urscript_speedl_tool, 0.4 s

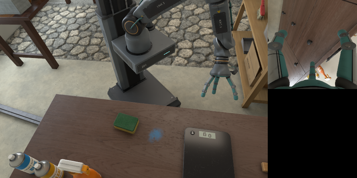R 319 764 509, -14 71 -69, -14 -71 -69, 142, tips 0 -81 146, 71 41 147, -71 41 147. Camera 947, -10 79 60, 99 12 0

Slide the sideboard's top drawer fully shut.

halt
